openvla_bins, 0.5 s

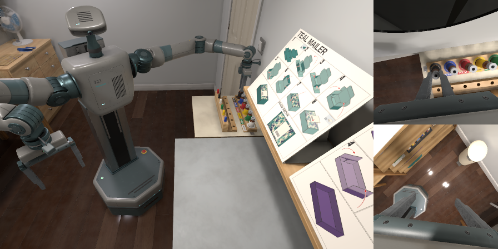R -454 180 734, 0 75 66, -73 46 -51, 128. L 390 -255 1425, 0 75 66, 3 66 -75, 24. Base. Camera 856, 0 -75 -66

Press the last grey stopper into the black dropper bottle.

128 128 128 128 128 128 255 128 137 137 128 128 128 77 128 128 128
